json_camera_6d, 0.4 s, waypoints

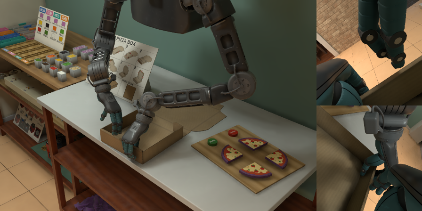R -196 79 1572, -19 88 43, 67 44 -60, 96, tips 15 -10 124, 21 104 125, 4 104 125, -13 105 121. L -106 189 1525, 0 87 49, 65 -37 66, 8, tips 14 -31 124, 20 -53 125, 3 -54 125, -12 -58 120. Base. Camera 1793, 0 -87 -49
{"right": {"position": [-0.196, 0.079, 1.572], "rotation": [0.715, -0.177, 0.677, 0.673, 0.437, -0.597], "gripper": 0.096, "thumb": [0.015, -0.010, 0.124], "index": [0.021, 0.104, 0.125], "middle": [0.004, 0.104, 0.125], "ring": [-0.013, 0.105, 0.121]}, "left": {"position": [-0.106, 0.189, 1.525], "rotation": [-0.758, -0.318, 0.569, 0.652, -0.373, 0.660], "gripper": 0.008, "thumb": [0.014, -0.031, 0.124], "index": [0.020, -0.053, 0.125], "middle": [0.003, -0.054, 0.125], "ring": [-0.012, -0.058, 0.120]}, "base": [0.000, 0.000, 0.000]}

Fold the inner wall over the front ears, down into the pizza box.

{"right": {"position": [-0.196, 0.078, 1.573], "rotation": [0.712, -0.183, 0.678, 0.676, 0.437, -0.593], "gripper": 0.096, "thumb": [0.015, -0.010, 0.124], "index": [0.022, 0.104, 0.124], "middle": [0.004, 0.104, 0.125], "ring": [-0.013, 0.105, 0.121]}, "left": {"position": [-0.101, 0.189, 1.527], "rotation": [-0.762, -0.315, 0.566, 0.648, -0.377, 0.662], "gripper": 0.000, "thumb": [0.018, -0.060, 0.112], "index": [0.020, -0.034, 0.117], "middle": [0.004, -0.042, 0.120], "ring": [-0.012, -0.057, 0.120]}, "base": [0.000, 0.000, 0.000]}
